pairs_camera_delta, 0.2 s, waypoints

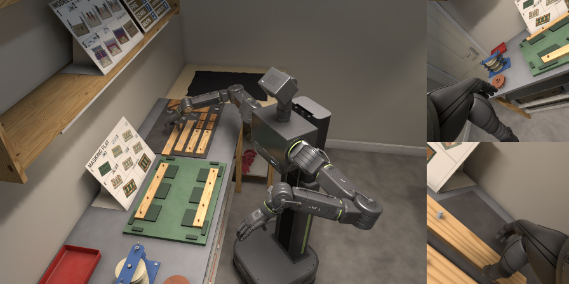R -244 -73 2085, 3 80 60, -98 -9 18, 54, tips 13 6 105, 20 73 106, 5 73 106, -8 33 55, -18 32 50. L 141 328 1254, 3 80 60, 97 -16 16, 81, tips 13 10 103, 18 -89 104, 3 -90 105, -11 -90 102, -24 -88 86. Base. Camera 1243, -3 -80 -60

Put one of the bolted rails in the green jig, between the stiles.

R: position x=-2 y=+10 z=-17 rotation rx=+0.0 ry=-0.4 rz=-0.3 thumb thumb_x=+0 thumb_y=+0 thumb_z=+0 index index_x=+0 index_y=+0 index_z=+0 middle middle_x=+0 middle_y=+0 middle_z=+0 ring ring_x=+0 ring_y=+0 ring_z=+0 little little_x=+0 little_y=+0 little_z=+0 | L: position x=+0 y=+0 z=+0 | base forward=+0 left=+0 turn_left=+0.0
